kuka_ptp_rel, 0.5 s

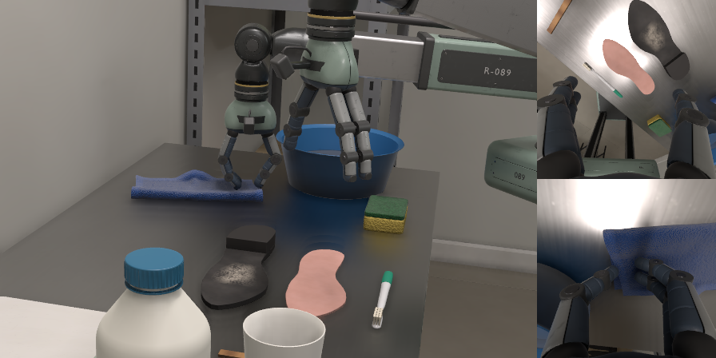R joints 33 93 163 0 -93 -3, 539 -486 30, 0 0 -100, 87 -49 0, 22, tips 0 -20 146, 12 19 147, -12 19 147. L joints -24 106 274 0 -106 114, 659 -104 190, 0 0 -100, 0 -100 0, 126, tips 0 75 145, 12 -74 147, -12 -74 147. Torso joints 633. Camera 1251 701 462, -51 -81 -30, -85 52 4

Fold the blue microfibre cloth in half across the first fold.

R: PTP_REL {A1 0.04, A2 -0.38, A3 -0.3, A4 0.00, A5 0.37, A6 -0.04}
R: GRIP(20.0)
R: SET_thumb({thumb_x 0.0, thumb_y 2.1, thumb_z -0.1})
R: SET_index({index_x 0.0, index_y -2.3, index_z -0.3})
R: SET_middle({middle_x 0.0, middle_y -2.0, middle_z -0.3})
